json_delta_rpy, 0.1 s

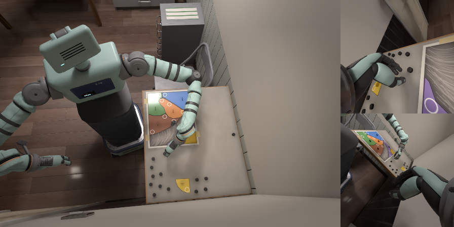R 401 -197 283, 0 0 -100, 27 96 0, 15, tips 13 25 105, 18 53 105, 3 54 105. L 474 263 61, 1 -1 -100, -50 86 -1, 16, tips 12 -25 104, 18 -53 106, 3 -53 105. Base. Camera 648 151 1137, -33 17 -93, 36 93 4

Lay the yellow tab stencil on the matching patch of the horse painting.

{"left": {"position": {"x": 28.0, "y": 0.6, "z": -0.4}, "rotation": {"roll": 0.0, "pitch": 0.1, "yaw": 6.3}}}
